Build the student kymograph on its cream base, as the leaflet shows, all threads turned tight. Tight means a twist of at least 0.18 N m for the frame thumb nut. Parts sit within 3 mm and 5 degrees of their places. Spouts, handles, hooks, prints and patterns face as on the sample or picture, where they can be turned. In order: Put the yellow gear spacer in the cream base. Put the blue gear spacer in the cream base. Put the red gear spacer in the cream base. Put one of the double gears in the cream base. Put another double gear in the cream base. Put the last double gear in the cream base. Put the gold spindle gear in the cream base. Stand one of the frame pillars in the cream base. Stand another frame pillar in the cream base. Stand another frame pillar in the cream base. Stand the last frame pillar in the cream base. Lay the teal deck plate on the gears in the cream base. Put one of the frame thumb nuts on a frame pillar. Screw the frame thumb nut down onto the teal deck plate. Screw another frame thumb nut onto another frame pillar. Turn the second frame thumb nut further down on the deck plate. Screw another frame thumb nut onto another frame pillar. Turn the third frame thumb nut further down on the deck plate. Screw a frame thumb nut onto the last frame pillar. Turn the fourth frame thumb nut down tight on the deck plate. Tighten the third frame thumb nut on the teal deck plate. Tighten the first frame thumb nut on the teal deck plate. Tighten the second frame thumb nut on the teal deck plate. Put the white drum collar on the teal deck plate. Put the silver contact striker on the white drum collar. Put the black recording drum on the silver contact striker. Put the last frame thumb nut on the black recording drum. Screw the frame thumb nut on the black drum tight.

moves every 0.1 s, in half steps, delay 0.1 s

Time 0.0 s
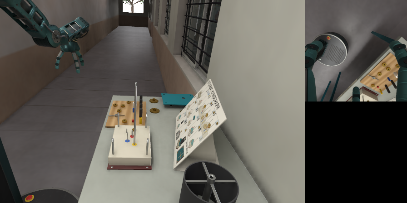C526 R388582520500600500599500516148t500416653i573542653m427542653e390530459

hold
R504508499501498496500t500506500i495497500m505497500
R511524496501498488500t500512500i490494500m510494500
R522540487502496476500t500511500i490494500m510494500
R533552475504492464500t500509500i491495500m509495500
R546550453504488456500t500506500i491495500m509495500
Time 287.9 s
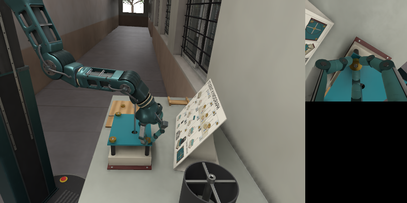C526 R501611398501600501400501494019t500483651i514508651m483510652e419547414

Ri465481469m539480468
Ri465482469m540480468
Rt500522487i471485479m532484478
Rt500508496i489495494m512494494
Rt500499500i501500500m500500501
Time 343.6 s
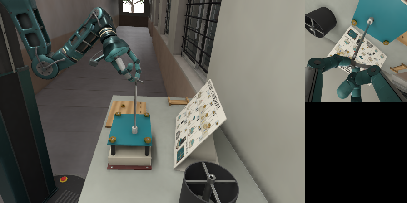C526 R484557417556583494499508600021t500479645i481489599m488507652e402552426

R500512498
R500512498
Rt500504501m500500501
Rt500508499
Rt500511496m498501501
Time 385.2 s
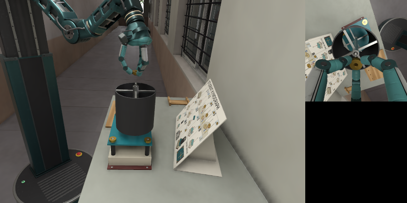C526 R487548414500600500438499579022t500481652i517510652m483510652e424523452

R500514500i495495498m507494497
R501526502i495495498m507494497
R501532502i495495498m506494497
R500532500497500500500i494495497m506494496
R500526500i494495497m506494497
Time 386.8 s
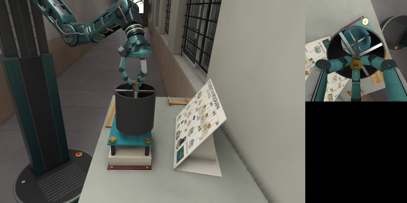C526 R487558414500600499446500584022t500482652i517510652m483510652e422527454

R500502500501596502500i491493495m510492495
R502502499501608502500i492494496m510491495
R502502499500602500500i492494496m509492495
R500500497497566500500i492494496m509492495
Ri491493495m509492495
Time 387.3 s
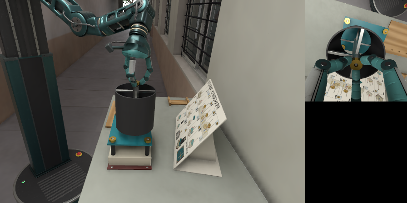C526 R487558414500600500528500596022t500482652i517510652m483510652e431516454

Ri491493495m509492495
Ri491493495m509492495
Rt500507498i493495497m507494497
R500502497502496499500t500502499i498498499m502498499
R500502497502492499500t500499500i501500500m499500500
R500502497500480500500t500499500i501501500m499501500
R500502497500464500500t500498500i501501500m499501500
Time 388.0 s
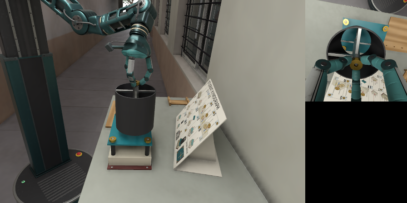C526 R487558414500600500530500595024t500481652i518510652m482510652e432515454

R500502500501432502500t500497500i501501500m498501500
R500500500500404500500t500493500i504503500m495503500
R498500501502390499500t500493500i506503500
R502498499502396499500i504503500
R521498491499434498500m498501500
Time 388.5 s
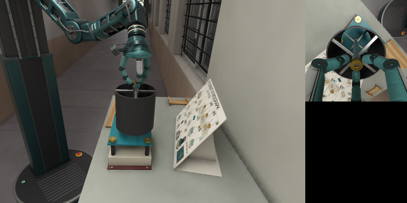C526 R487559414499600500454499589037t500473652i523513652m477513652e423526454

R537500488
R527502511
R506502539
R478502546
R459500536i491495498
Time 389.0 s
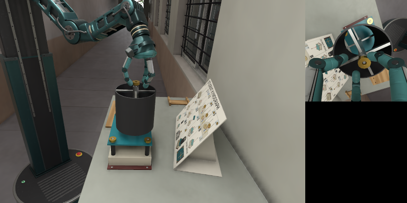C526 R491559416500600500438500578044t500472652i530518654m476514652e423527456

R451500504
R454502475i499499500
R465504451
R487502446t500510498
R520498458t500505499
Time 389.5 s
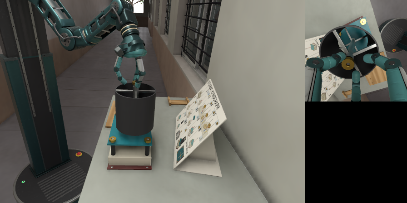C526 R483559414500600499438500578041t500469653i523514652m476514652e418531454

R542500476t500501500
R556500496t500499500m507496498
R552502517m510494497
R528502537t500499500
R496500549m501499500
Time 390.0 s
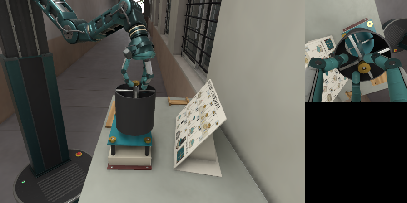C526 R492559411499600499438500579041t500472652i527516653m476514652e425523452

R472500554
R460500543i493496498
R455502508
R459504474i499499499
R465506448t500508498i501500500
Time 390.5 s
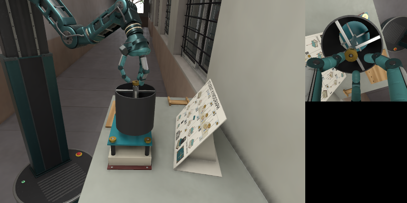C526 R486558420501600499438502578043t500465654i524514652m476514652e420530457

R483502444t500510497
R514496457t500505499
R542498476t500501500
R559500496t500499501
R555502517m510494497
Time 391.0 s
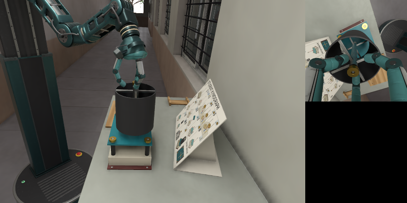C526 R487559410500600500438500578044t500473652i525514652m469518654e423524451

R528502537t500499500
R498498548t500499500m501499500
R473500553i494496499
R459500541i492495498
R455502508i495497499
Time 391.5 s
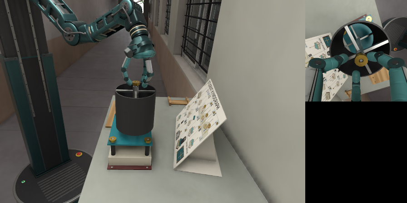C526 R490559417500600500438500579042t500472652i528516653m476514652e423526455

R457504473i499499500
R465506448t500508498
R483502444t500510497
R517496458t500505499
R544498477t500501500i501500500
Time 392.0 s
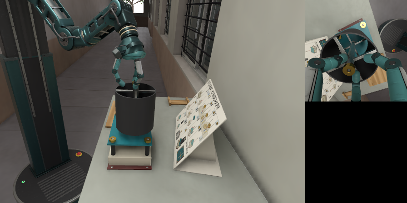C526 R482559411500600500438500578040t500472652i524514652m474515653e418530453

R559500496t500499501
R554502515m510494497
R526502535t500499500
R496498549m501499500
R472500554i495497499
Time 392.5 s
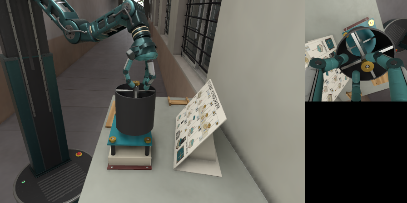C526 R492559412499600499438500579043t500472652i530518654m477513652e424525454

R459500541i492496498
R457502507
R459504474i499499500
R467506450t500508498
R483502444t500510498
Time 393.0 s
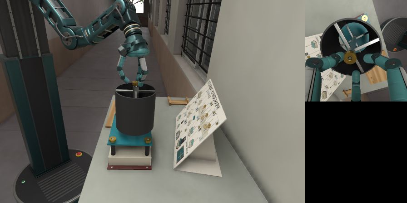C526 R485559417501600499438501578044t500464654i523514652m476514653e418531456

R514496457
R539496478t500501500m502499499
R538498505t500498501m508496498
R517500527m510494497
R499502524m507496497
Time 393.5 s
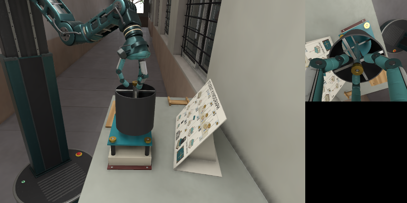C526 R487559411500600500438500578042t500473652i524514653m471517654e422526451

Rm501499500
R493496504
Rm498501501
R507502499
R526502491
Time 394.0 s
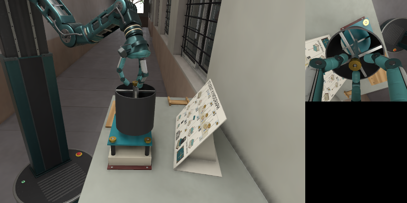C526 R486559414500600500438500579039t500472653i524514653m476514653e421527454

R540502488
R526500510
R502498537
R478500546i494496498
R462500536i492495498
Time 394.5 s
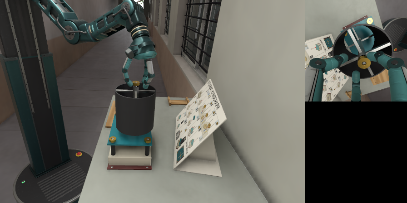C526 R491559415499600500438500579044t500472653i530518654m475514653e424525454

R454502504
R454502473t500501499i499500500
R465504451t500506498
R486502447t500509497
R518498459i501501500
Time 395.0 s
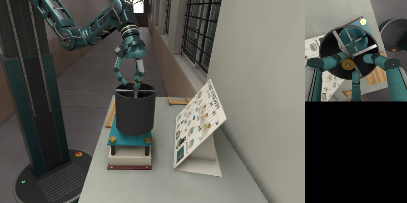C526 R482560413500600500438500578040t500471653i523514652m475514653e418530453

R544500477t500501500
R559500496t500499501m507496498
R554502515m510494497
R526502535
R496498549m501499500
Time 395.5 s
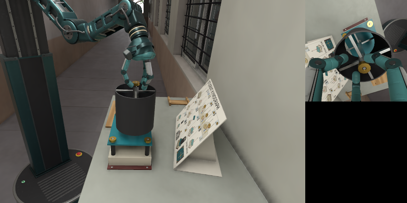C526 R492560411499600500438500579041t500472653i525515653m475515652e425523452

R472500554i495497499
R459500541i492496498
R455502508
R459504474i499499500
R467506450t500508497
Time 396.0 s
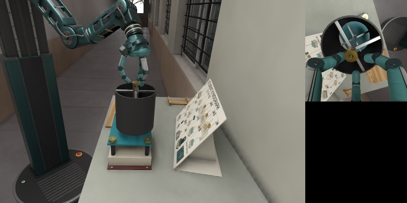C526 R485559419501600499438502578044t500464654i523514652m476514652e418531456

R483502444t500510497
R516496459i501500500
R544496477t500500501
R559500496
R554502515m510494497
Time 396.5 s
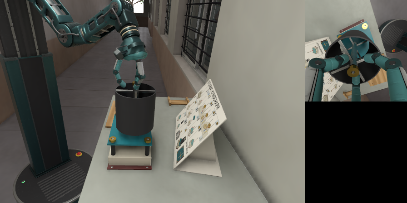C526 R487559410500600500438500578044t500473652i524514652m469518654e423524451

R526502535
R496498549m501499500
R472500554i494497499
R460500540i492495499
R457502507i496497499m499501500
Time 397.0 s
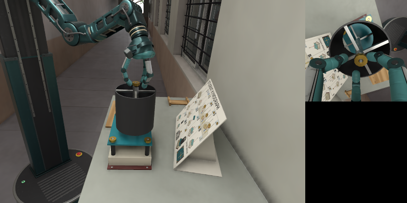C526 R489559417500600500438500579041t500472653i527516653m476514652e423527456

R457504473i499500500
R465506451t500508498
R484502446t500510497
R517496458t500505498
R542496476t500500499
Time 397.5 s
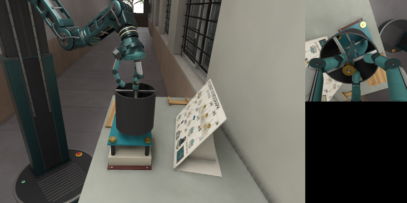C526 R482560410500600501438499578042t500473652i524514653m471517653e419528452

R559500496t500498501m508495499
R554502515t500498501m511494498
R528502537
R496498549m501499499
R472500554i495497498
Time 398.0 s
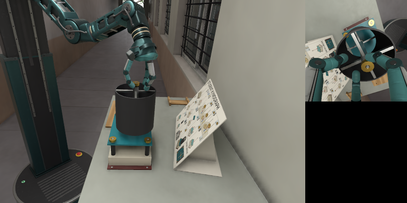C526 R492560412499600499438500579043t500472653i530518654m477513652e424525454

R459500541i492496498m498501500
R456502510
R459504474i499500500
R465506448t500508498
R483502444t500510497
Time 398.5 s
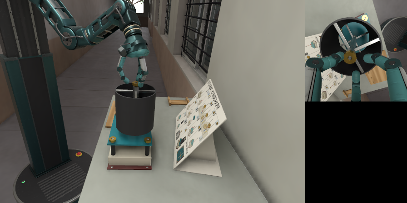C526 R485560418501600499438501578044t500464654i523514652m476514652e418531456

R516496459
R542496476t500501500
R559500496t500498501m508495498
R555502517t500498501m511494497
R528502537
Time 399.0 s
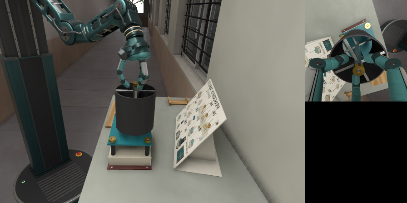C526 R489559410500600500438500578042t500473652i524514652m471516653e423524451

R496498549m501499500
R472500554m499501501
R459500541i492495498
R457502507i496497499
R461504475i499499500
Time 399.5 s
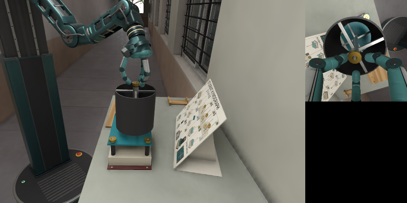C526 R487559419501600499438501579042t500469653i525515653m476514653e421529457

R484504464t500508498
R513500471t500510497
R520494486t500507498i501500500
Rt500501500
Rt500498501
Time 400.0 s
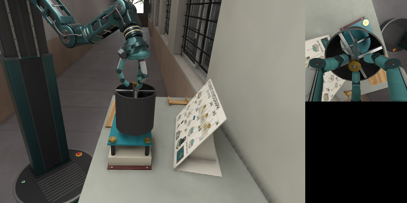C526 R486559413500600500438500579038t500474652i524514653m476514653e421528454

hold
R499502498
hold
R496500498
hold
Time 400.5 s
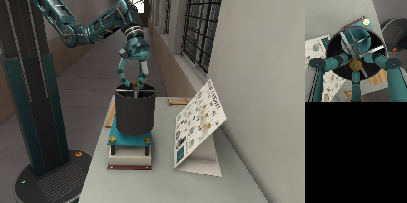C526 R487560414500600500438500579039t500472653i524514653m476514653e421528454

hold
hold
hold
hold
R480500485
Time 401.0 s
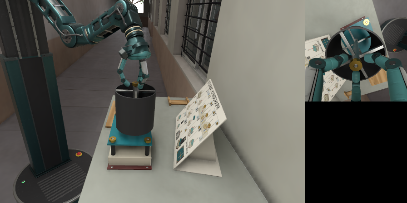C526 R487560414500600500438500579039t500472653i524514653m476514653e421528454

R469502471
R494502471
R529500476
R548500492m508496498
R548502515m510494497
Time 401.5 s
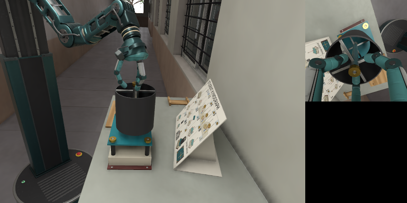C526 R486560410500600500438500578045t500472653i524514653m468518655e421526451

R527502540m508495497
R500500551m501499500
R473500553
R458498537i493496498m498501501
R454500504
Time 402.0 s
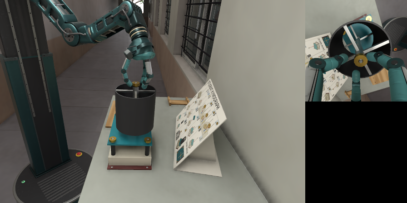C526 R489560417500600500438500579041t500472653i527516653m477513652e422527456

R456504471i499499500
R465504451t500509498
R486500447t500511497
R518496459t500504499
R545498476t500499500
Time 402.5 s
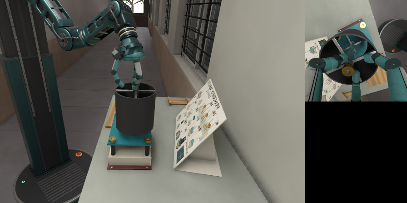C526 R482560410500600501438499578041t500473652i524514653m472516654e419529452

R560500495
R555504514m510494497
R529504536m507496498
R496498549m502499499
R471498552m499500500
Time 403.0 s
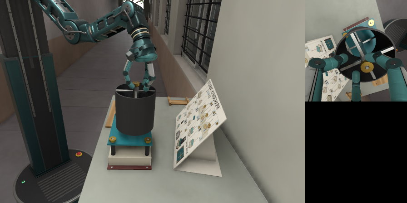C526 R492560412499600499438500579043t500472652i530517654m477513652e424525454

R458500540i493496498
R457502507i496498499
R459504474i499500499
R465506451t500509498i501500500
R484502446t500511497
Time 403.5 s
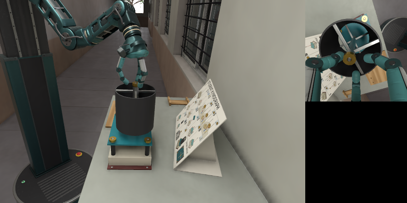C526 R484560417501600499438501578044t500464654i524514652m476514652e418531456

R517496458t500505499
R539496478t500500501
R539498504t500498501m507496499
R522500524m510494498
R503504523m508495498
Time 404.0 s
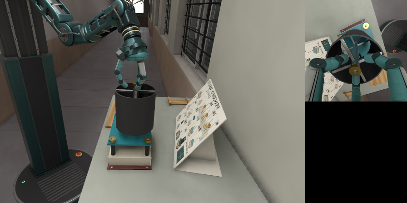C526 R486560411500600500438500578043t500473653i524514652m471517654e421526452

Rm502499499
Rm499501500
hold
R501500502
hold
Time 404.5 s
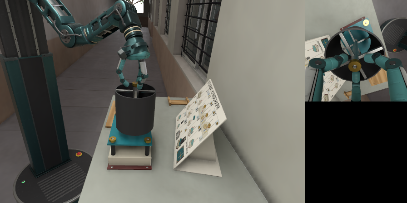C526 R486560413500600500438500579039t500472653i524514652m476514652e421528454

R504502499
R506502501
hold
hold
hold
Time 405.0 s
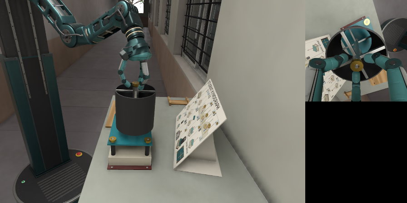C526 R487561414500600500438500579039t500472653i524514652m476514652e421527454

hold
R502500499
R499496498
R497494500
R497494500
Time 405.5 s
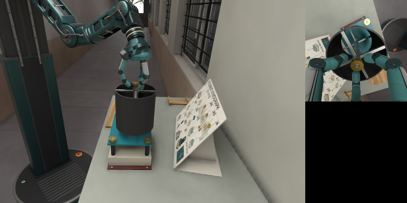C526 R488560414500600500438500579040t500472653i524514652m476514652e421527454

hold
hold
hold
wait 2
R496498501
hold
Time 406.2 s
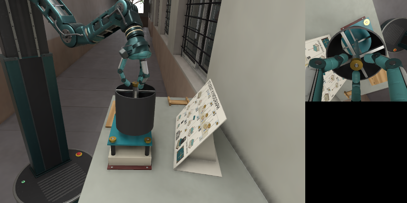C526 R487560414500600500438500579040t500472653i524514652m476514652e421527454

R497500500
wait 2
Rt500502500i499500500m501500500
Rt500506500i496498500m504498500
hold
Rt500506500i496498500m504498500
